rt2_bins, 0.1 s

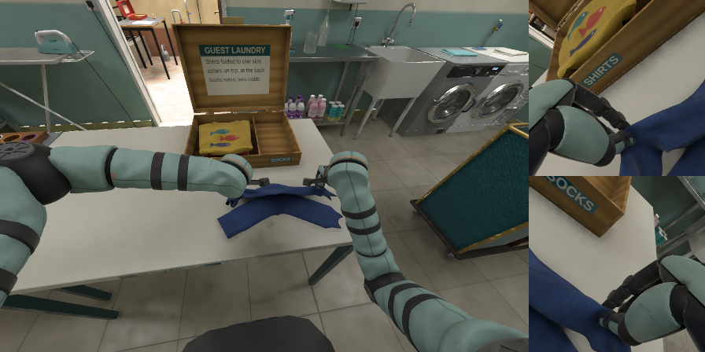R 505 -255 866, 1 1 -100, 95 -31 1, 0, tips 14 35 103, 18 47 106, 2 42 104. L 523 21 866, 0 0 -100, -97 -24 0, 0, tips 15 -39 102, 18 -50 106, 3 -40 102. Base. Head -9 37. Camera 175 -14 1314, 66 -12 -74, -15 -99 3

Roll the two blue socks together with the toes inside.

0 121 128 128 128 128 128 255 128 128 128 128 128 128 128 128 128 121 128 128 128 128 128 255 128 128 128 128 128 128 128 128 128 128 128 128 128 128
